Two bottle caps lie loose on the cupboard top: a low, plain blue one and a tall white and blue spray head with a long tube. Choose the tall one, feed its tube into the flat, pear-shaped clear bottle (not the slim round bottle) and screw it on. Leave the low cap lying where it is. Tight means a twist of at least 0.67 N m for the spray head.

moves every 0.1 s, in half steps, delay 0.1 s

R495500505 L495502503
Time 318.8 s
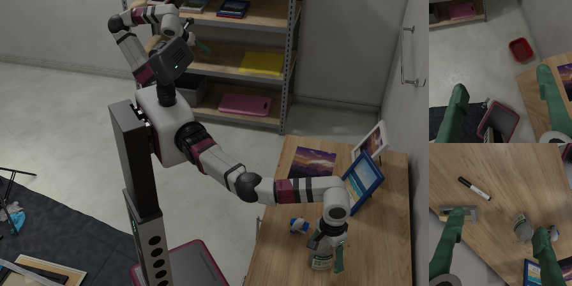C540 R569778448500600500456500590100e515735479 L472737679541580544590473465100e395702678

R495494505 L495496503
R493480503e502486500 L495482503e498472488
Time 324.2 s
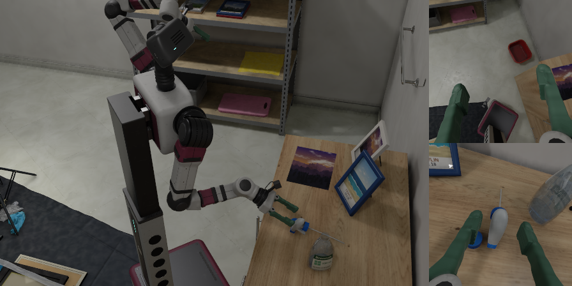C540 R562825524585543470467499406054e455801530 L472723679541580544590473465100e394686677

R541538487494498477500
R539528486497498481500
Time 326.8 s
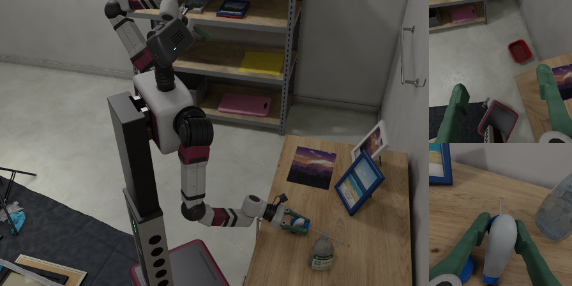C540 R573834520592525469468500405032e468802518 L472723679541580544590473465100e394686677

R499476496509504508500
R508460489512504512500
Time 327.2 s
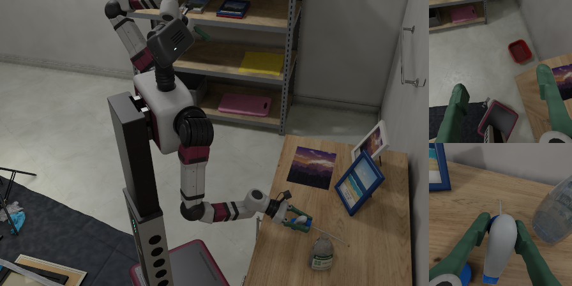C540 R574827518589534470466504406032e467802518 L472723679541580544590473465100e394686677

R538440470507500528500
R540438468503496533500
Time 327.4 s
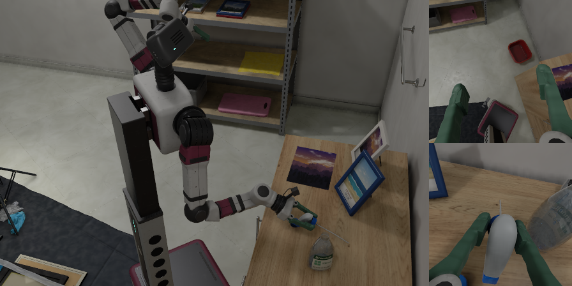C540 R578821515585544471465506406032e471801516 L472723680541580544590473465100e394686677

R542436467498492538500
R538436470493486541500
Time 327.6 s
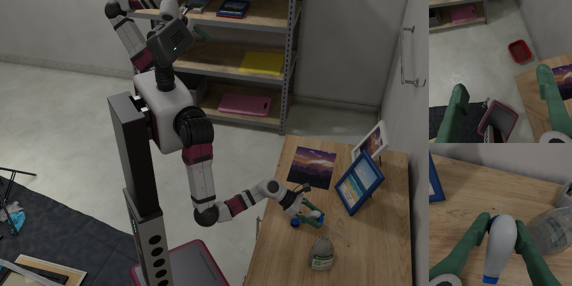C540 R583814512579555474467502405032e480798508 L472723679541580544590473465100e394686677

R533434473489482543500
R526432476489480543500
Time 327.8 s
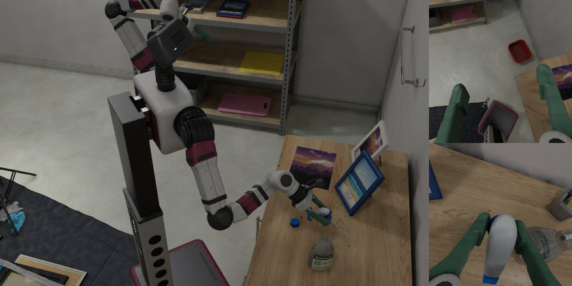C540 R587807508571566476474493404032e492790498 L473723679541580544590473465100e394687677

R520430479491480541500
R514426478495480542500
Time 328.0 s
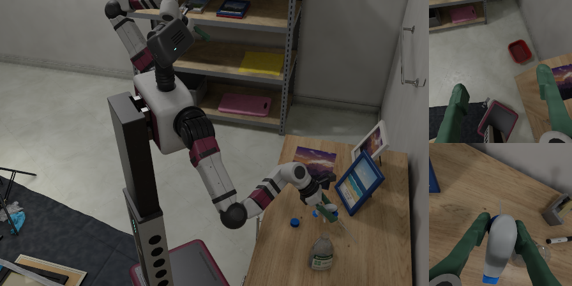C540 R591799506562576478483486402032e503778489 L473723679541579544590473465100e394687677

R506424477497482542500
R496422475500484538500
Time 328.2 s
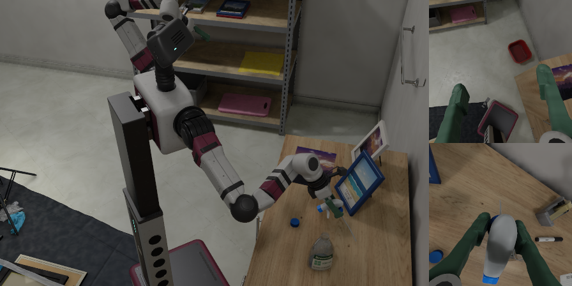C540 R592791503550584481493482402032e511764483 L473723679541579544590473465100e394686677

R487420471504486537500
R471418469506486537500
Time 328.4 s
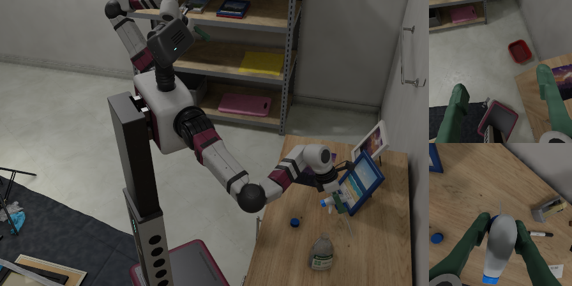C540 R592783500538591483502481402032e516749481 L473723679541580544590473465100e394686677

R459420467508488538500
R449428465506490534500
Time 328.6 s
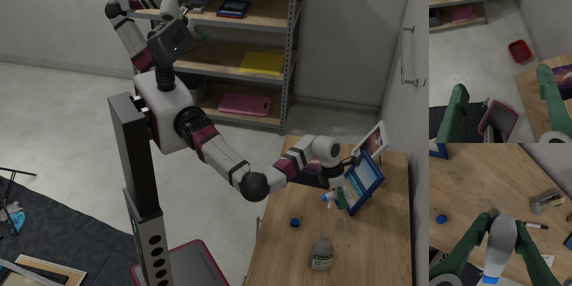C540 R589774497526596487509484402032e517736479 L473723679541580544590473465100e394686677

R446442469505492529500
R453460478504496523500
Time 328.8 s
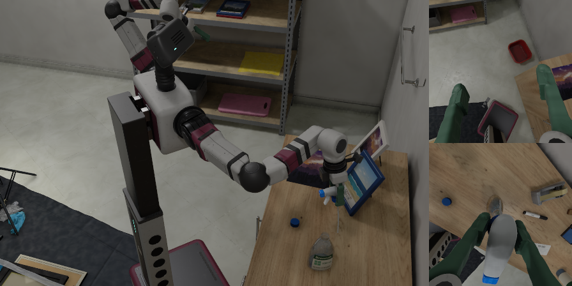C540 R584766493515598490515488402032e517727479 L473723679541580544590473465100e394686677

R466476486504498515500
R481490493
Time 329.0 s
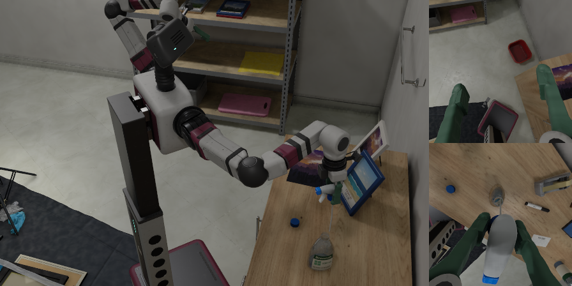C540 R580762491507599492517491402032e516722479 L472723679541580544590473465100e394686677

R490498498500500502500
hold
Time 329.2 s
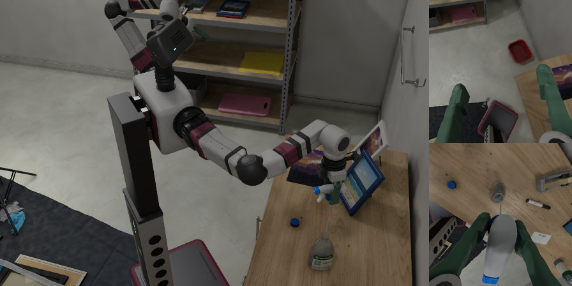C540 R579761490505600493517492402032e516719479 L472723679541580545590473465100e394686677

hold
hold
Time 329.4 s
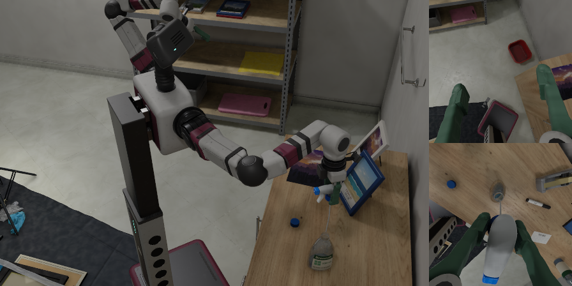C540 R579761490505600492517492402032e516720480 L473722679541579545590473465100e394686677

hold
hold
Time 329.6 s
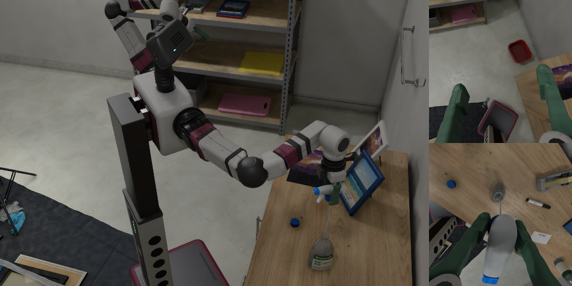C540 R578761490505600493517492402032e516720480 L473722678541579545590473465100e394687678

R497498508
R497498508
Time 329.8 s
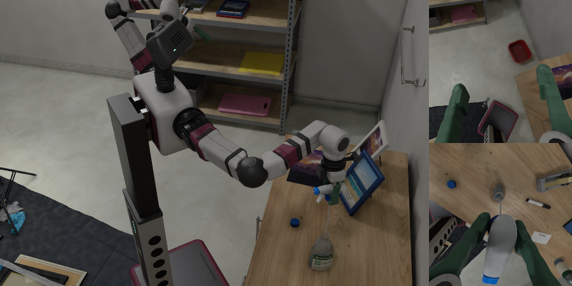C540 R578761490505600492517492402032e516720480 L473723679541580544590473465100e395687678

hold
hold
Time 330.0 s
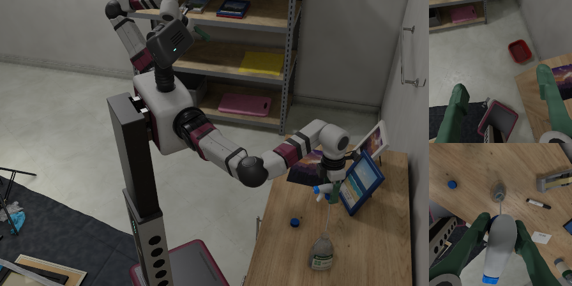C540 R578761491505600492517492402032e516720480 L473723679541580544590473465100e395687678

hold
R496514497
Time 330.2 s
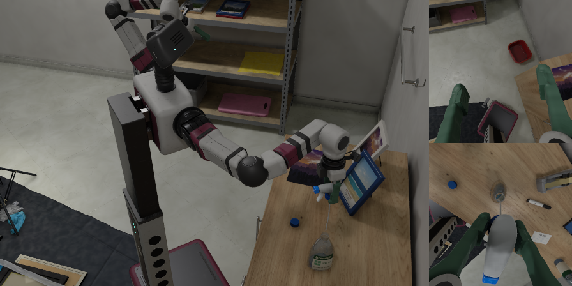C540 R579761491505600492517492402032e516720480 L473723679541580544590473465100e394687678

R495530495500498502500
R495550493
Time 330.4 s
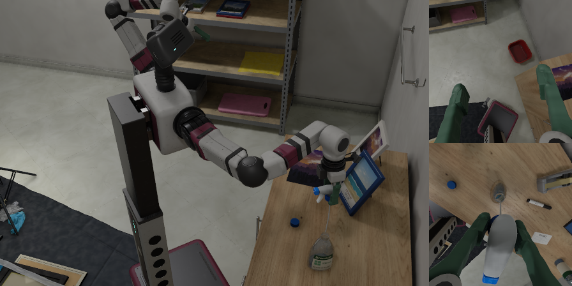C540 R579764491505600492517492402032e516720479 L473723679541580544590473465100e394687677

R495568491502498500500
R495576491504498503500
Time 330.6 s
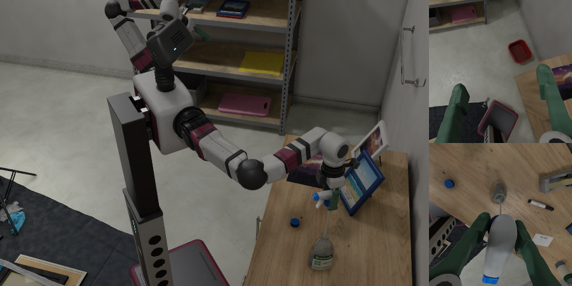C540 R578770490504600493518492402032e516723479 L473723679541580544590473465100e394687677

R496576489506498503500
R497578491506498503500
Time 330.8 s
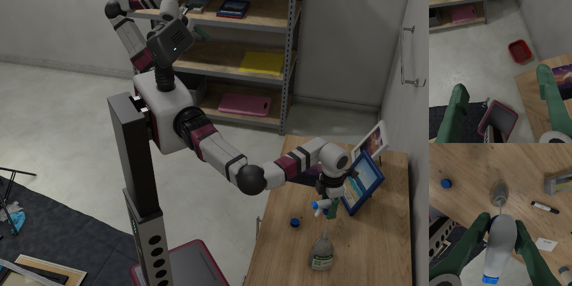C540 R578779489503600495519494402032e515728478 L473723679541580544590473465100e394687677

R497578493506498503500
R499570496504498503500
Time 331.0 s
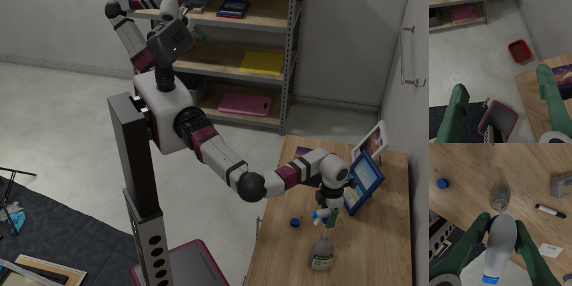C540 R579788487501600497520497402032e516735478 L473723679541580544590473465100e394687677

R498560500502498502500
R497546504502498500500
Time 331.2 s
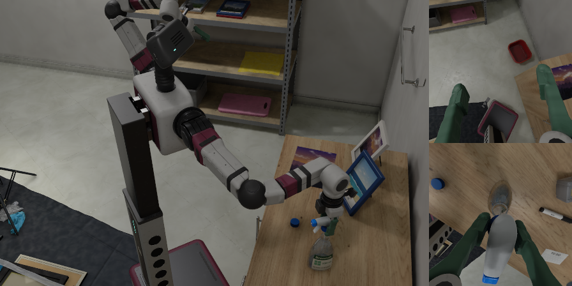C540 R579796486500600499521499402032e516743479 L473722678541579545590473465100e394687677

R497532506
R497514506500500500500
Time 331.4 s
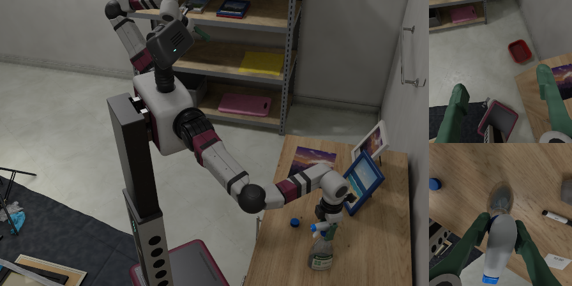C540 R579801486500600500522500402032e516748481 L473722678541580545590473465100e394687678

hold
hold
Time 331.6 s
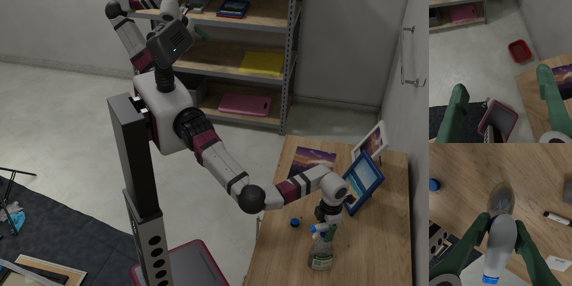C540 R579802487500600500522500402032e516749481 L473723679541580544590473465100e395687678

hold
hold
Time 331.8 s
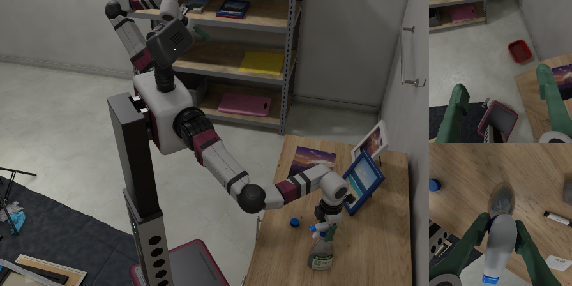C540 R579802487499600500522500402032e516750481 L473723679541580544590473465100e395687678

hold
R496500497
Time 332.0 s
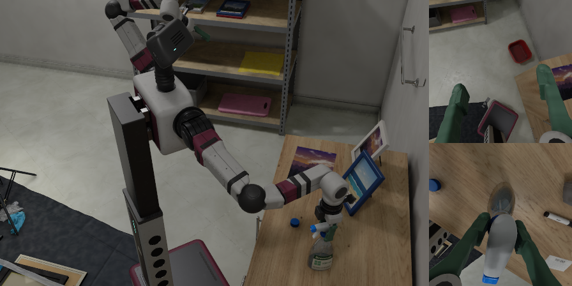C540 R579802487499600500521500402032e516750481 L473723679541580544590473465100e394687677

R497500495
R496498497
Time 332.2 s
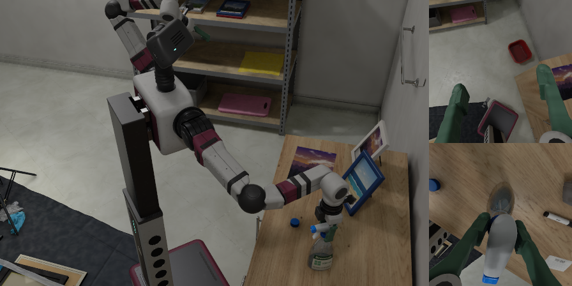C540 R579802486499600500521500402032e516750481 L473723679541580545590473465100e394687677

hold
hold
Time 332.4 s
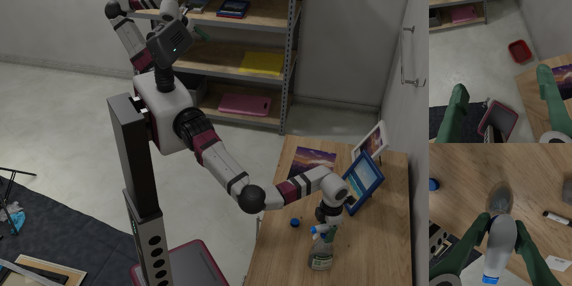C540 R579802486500600500521500402032e516749481 L473722679541579545590473465100e394687678

hold
R499500508
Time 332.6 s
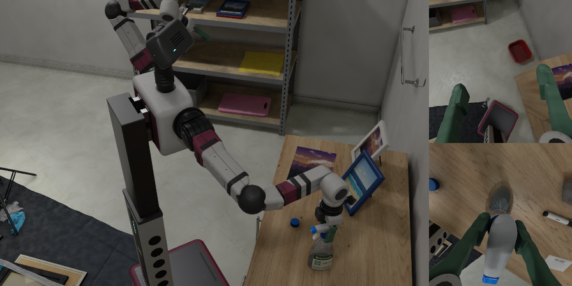C540 R579802486500600500521500402032e516749481 L473722679541580545590473465100e395687678

R498502510
hold
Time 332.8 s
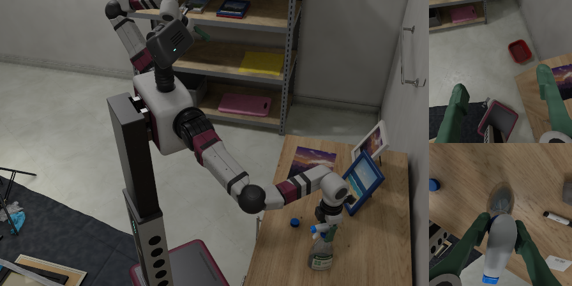C540 R579802487499600500521500402032e516750481 L473723679541580544590473465100e395687678

hold
hold
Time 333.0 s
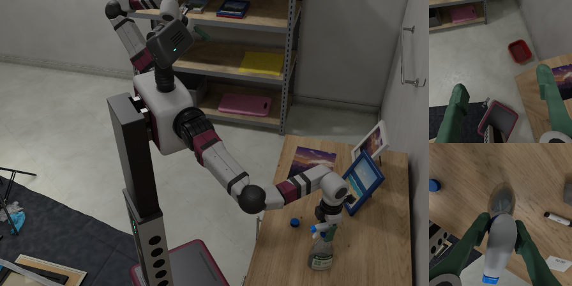C540 R579802487499600500522500402032e517750481 L473723679541580544590473465100e395687678

R498500502
R498502502
